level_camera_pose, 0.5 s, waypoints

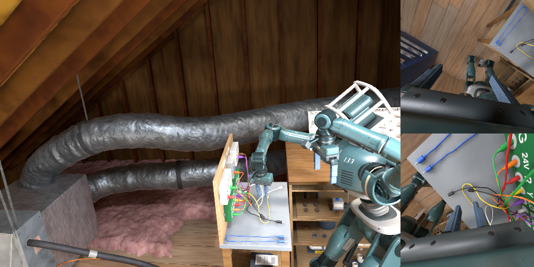R 222 872 1511, 6 99 10, -87 1 49, 28. L 399 590 1133, 0 100 0, -14 0 99, 110. Base. Camera 1038, -4 32 95, 99 11 0
R555718628506599510413501549028 L600648533500600500486500599110 B500500500

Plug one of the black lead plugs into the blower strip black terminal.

R556733632497600498455501589028
